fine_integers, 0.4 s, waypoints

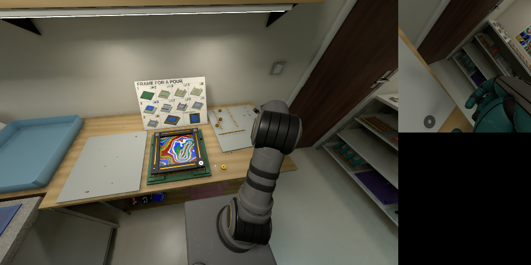R 443 -316 101, 0 1 -100, 17 -99 -1, 19, tips 14 17 91, 14 62 92, 5 36 62. Base. Head -9 49. Camera 17 146 652, 65 -10 -75, -15 -99 0
44300,-31553,10067,-31169,-2595,14,1928,1364,1716,9075,1399,6193,9160,519,3614,6203,0,0,0,-1497,8500

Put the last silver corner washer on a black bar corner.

44371,-33641,3519,-31399,-27,63,1946,1375,1685,9123,1400,6198,9155,520,3684,6136,-8,8,0,-1492,8476
